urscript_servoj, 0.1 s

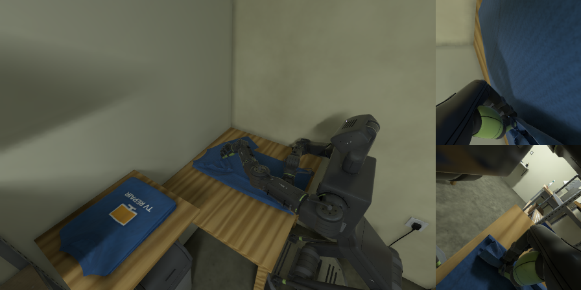R joints 53 35 -72 138 70 -59 -9, 221 34 827, 0 21 -98, -21 96 21, 0, tips 15 36 125, 21 50 126, 6 52 127, -13 47 121, -27 49 109. L joints 83 -13 -93 35 59 -44 -27, 691 -107 831, 60 37 -71, -33 92 20, 0, tips 14 -41 125, 21 -51 126, 3 -49 126, -12 -47 122, -28 -49 109. Torso joints 314. Base. Camera 107 793 1745, 46 -65 -60, -83 -56 -2
servoj([0.9276, 0.6075, -1.2626, 2.4133, 1.2182, -1.0343, -0.1523]) # right
rq_move(255) # right
set_thumb([0.015, 0.036, 0.125]) # right
set_index([0.021, 0.050, 0.126]) # right
set_middle([0.006, 0.052, 0.127]) # right
set_ring([-0.013, 0.047, 0.121]) # right
set_little([-0.027, 0.049, 0.109]) # right
servoj([1.4540, -0.2324, -1.6282, 0.6142, 1.0225, -0.7720, -0.4663]) # left
rq_move(255) # left
set_thumb([0.014, -0.041, 0.125]) # left
set_index([0.021, -0.051, 0.126]) # left
set_middle([0.003, -0.049, 0.126]) # left
set_ring([-0.012, -0.047, 0.122]) # left
set_little([-0.028, -0.049, 0.109]) # left
set_torso([0.314])
set_base([0.000, 0.000, 0.0000])

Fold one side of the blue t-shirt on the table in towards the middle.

servoj([0.9244, 0.6094, -1.2649, 2.4113, 1.2154, -1.0317, -0.1566]) # right
set_thumb([0.019, 0.070, 0.110]) # right
set_index([0.019, 0.030, 0.117]) # right
set_middle([0.005, 0.041, 0.121]) # right
set_ring([-0.013, 0.048, 0.121]) # right
servoj([1.4428, -0.2386, -1.6320, 0.6024, 1.0156, -0.7609, -0.4737]) # left
rq_move(254) # left
set_thumb([0.019, -0.071, 0.109]) # left
set_index([0.019, -0.032, 0.117]) # left
set_middle([0.005, -0.039, 0.121]) # left
set_base([0.000, 0.000, -0.0001])
